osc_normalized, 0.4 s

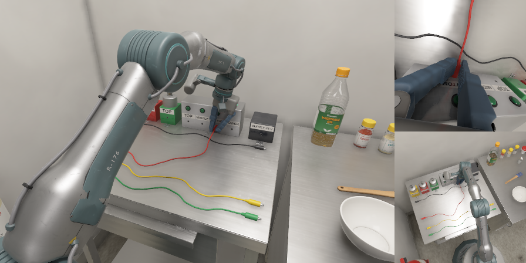R 655 -292 37, 8 18 -98, 32 93 19, 9. Base. Camera -136 -248 481, 86 2 -50, 2 -100 0

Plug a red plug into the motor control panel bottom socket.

[0.006, 0.006, 0.001, -0.003, -0.005, -0.002, 0.46, 0.000, 0.000, 0.000]
